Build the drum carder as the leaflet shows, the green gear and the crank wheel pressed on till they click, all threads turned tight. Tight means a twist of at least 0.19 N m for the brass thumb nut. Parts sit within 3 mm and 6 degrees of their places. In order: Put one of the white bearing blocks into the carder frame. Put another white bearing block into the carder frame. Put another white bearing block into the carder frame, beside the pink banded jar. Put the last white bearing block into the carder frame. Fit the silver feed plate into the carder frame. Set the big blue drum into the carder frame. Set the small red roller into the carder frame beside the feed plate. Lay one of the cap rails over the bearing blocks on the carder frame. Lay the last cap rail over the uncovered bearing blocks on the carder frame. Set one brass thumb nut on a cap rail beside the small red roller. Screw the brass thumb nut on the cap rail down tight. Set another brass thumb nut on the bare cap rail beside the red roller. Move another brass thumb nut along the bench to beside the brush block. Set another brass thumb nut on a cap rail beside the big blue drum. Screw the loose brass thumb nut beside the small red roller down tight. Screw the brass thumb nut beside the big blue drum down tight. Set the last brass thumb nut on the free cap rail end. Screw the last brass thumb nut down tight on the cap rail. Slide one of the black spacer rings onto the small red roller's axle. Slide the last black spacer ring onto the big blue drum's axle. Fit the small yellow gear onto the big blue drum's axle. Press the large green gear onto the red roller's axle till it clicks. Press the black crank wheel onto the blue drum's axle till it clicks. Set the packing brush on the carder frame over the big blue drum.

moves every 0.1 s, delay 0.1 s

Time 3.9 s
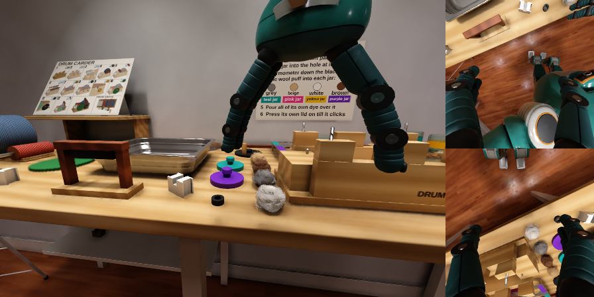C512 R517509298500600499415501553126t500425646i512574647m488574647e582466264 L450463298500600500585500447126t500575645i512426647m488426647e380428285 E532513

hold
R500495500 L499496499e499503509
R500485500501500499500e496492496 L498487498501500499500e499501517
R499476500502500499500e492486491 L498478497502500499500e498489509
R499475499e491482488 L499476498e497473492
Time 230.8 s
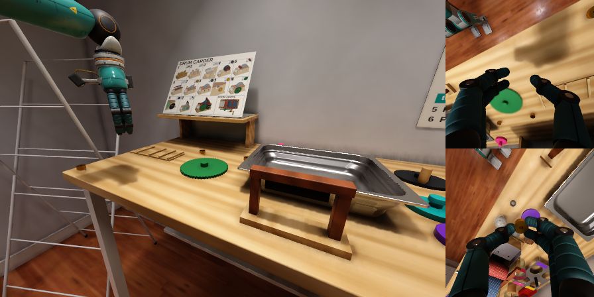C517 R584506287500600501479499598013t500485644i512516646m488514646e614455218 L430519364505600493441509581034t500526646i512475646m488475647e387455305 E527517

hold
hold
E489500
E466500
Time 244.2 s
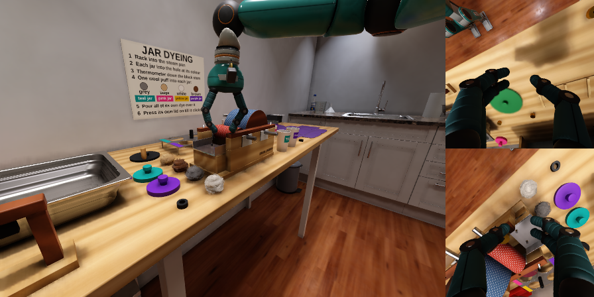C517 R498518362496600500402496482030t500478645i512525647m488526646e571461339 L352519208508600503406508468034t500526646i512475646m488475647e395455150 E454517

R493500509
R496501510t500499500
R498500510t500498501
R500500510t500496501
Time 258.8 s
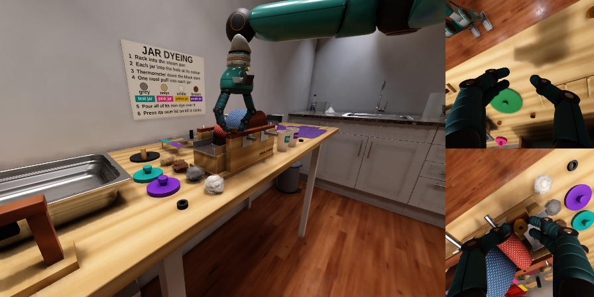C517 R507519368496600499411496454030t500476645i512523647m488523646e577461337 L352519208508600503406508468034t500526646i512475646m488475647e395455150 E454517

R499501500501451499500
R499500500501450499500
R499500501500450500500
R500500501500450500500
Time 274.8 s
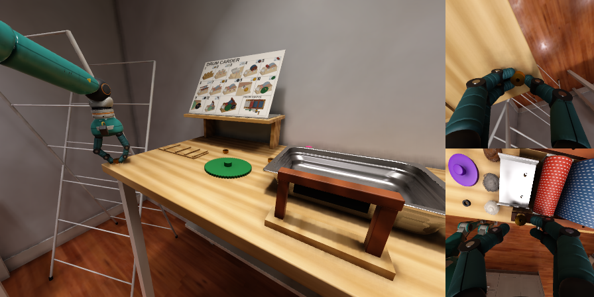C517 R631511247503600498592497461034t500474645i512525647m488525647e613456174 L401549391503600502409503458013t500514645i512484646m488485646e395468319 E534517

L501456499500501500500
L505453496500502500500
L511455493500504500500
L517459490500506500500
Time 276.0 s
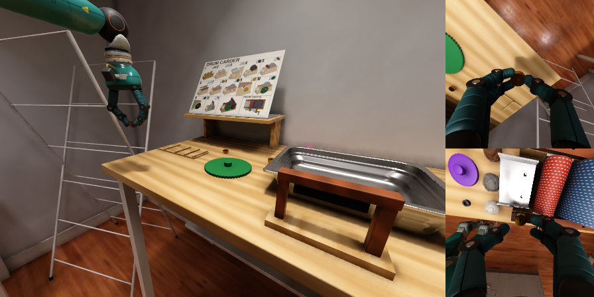C517 R631511247503600498592497461034t500474645i512525647m488525647e613456174 L436515372502600502400502498013t500514645i512484646m488485646e389452312 E534517

L548493475500516500500
L548493475500515500500
L547494475500515500500
L547494474500516500500
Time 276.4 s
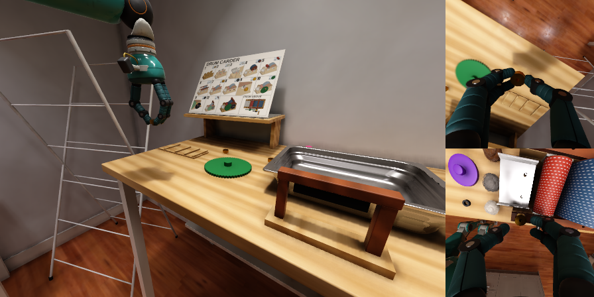C517 R631511247503600498592497461034t500474645i512525647m488525647e613456174 L457512361502600502402502521013t500514645i512484646m488485646e395451316 E534517

L547494474499516501500
L547493475500515500500
L547493475500515500500e529496513
L547493475500515500500
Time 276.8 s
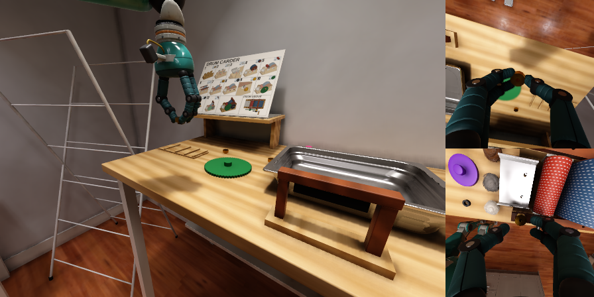C517 R631511247503600498592496461034t500474645i512525647m488525647e613456174 L477509350502600501410501543013t500514645i512484646m488485646e406450322 E534517

L547493475500515500500
L547495475500515500500
L548494475500516500500
L544494477500515500500t500482492i500516493
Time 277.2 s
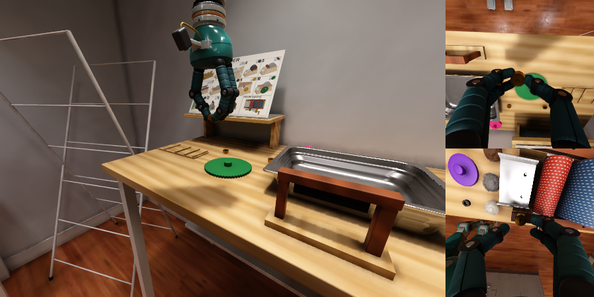C517 R631511247503600498592496461034t500474645i512525647m488525647e613456174 L498507339502600501422501563013t500514645i512484646m488485646e423450327 E534517

L527496485500509500500
L509498495
hold
hold
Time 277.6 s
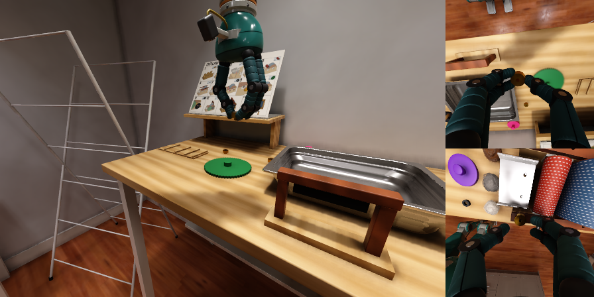C517 R631511247503600498592497461034t500474645i512525647m488525647e613456174 L505506335502600501427500569013t500515645i512485646m488485646e429450328 E534517

hold
hold
hold
B501503502
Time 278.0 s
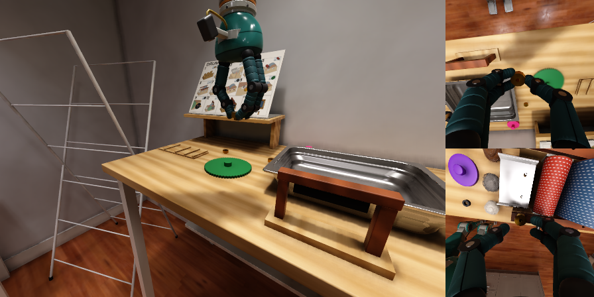C517 R631511247503600498592497461034t500474645i512525647m488525647e613456174 L505506335502600501427501568013t500515645i512485646m488485646e429450328 E534517

B503508504
B504512506
B505515508
B507519510
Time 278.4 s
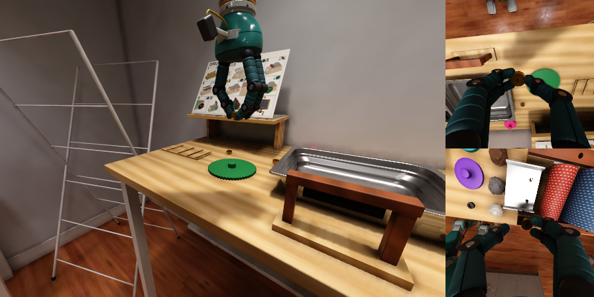C517 R631511247503600498592497461034t500474645i512525647m488525647e613456174 L505506335502600501427501568013t500515645i512485646m488485646e429450328 E534517

B508522511
B508526513
B509529515
B510531516
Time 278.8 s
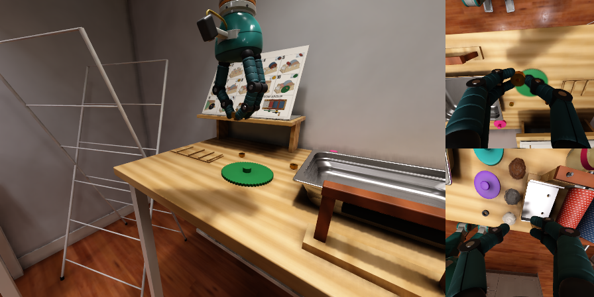C517 R631511247503600498592497461034t500474645i512525647m488525647e613456175 L505506335502600501427501568013t500515645i512485646m488485646e429450328 E534517

B511533517
B512535518
B512537519
B512538519
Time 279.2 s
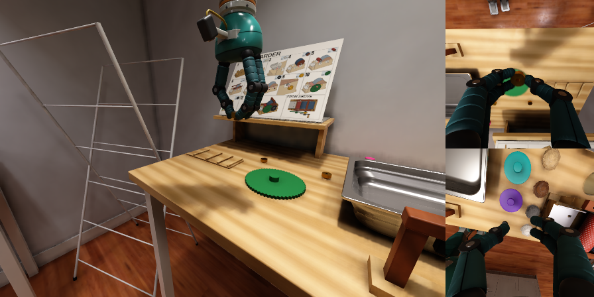C517 R631511247503600498592497461034t500474645i512525647m488525647e614456172 L505506335502600501427501568013t500515645i512485646m488485646e431450327 E534517

B513539520
B513539520
B513539520
B512538520
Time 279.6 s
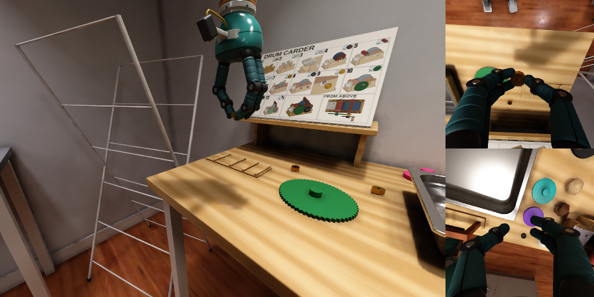C517 R631511247503600498592497461034t500474645i512525647m488525647e613456174 L505506335502600501427501568013t500515645i512485646m488485646e429450328 E534517

B512538520
B512537519
B512535518
B511532517
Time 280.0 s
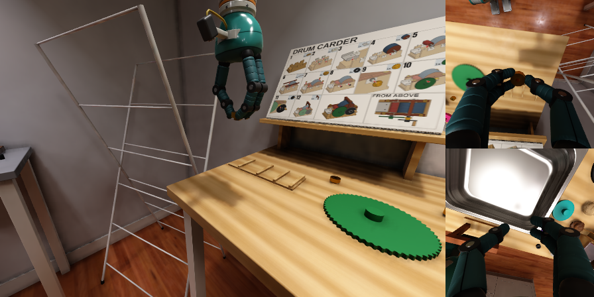C517 R631511247503600498592496461034t500474645i512525647m488525647e614456172 L505506335502600501427501568013t500515645i512485646m488485646e431450327 E535517

B510530516
B509527514
B508525512
B507522511
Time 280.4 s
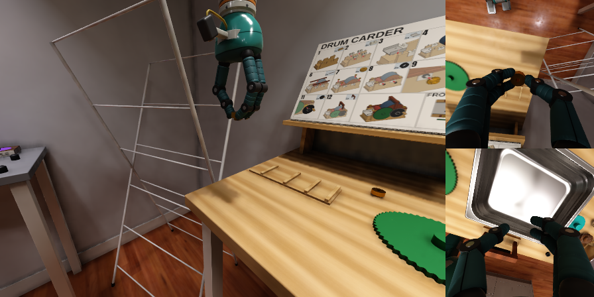C517 R631511247503600498592496461034t500474645i512525647m488525647e614456174 L505506335502600501427501568013t500515645i512485646m488485646e429450328 E535517

B506518510
B505514508
B504511505
B502507503
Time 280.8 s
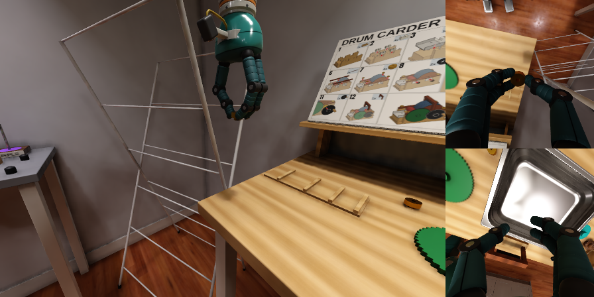C517 R631511247503600498592496461034t500474645i512525647m488525647e613456174 L505506335502600501427501568013t500515645i512485646m488485646e429450328 E535517

hold
hold
hold
hold
